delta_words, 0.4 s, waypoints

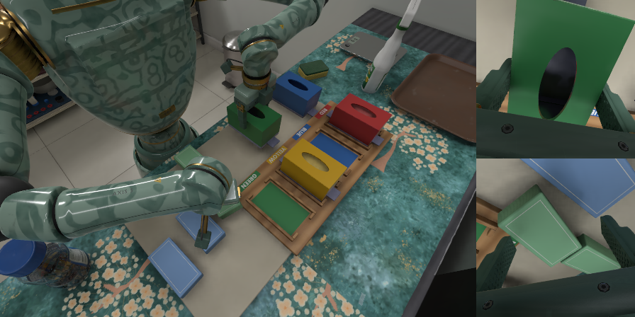R -73 523 228, -5 95 30, -99 -1 -15, 95. L 34 497 478, 0 100 1, 70 0 71, 82. Base. Camera 609, -2 83 55, 100 2 0

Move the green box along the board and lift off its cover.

R right 0 L left 64 down 7 near 64 tipaway 0 close 10 B500500500
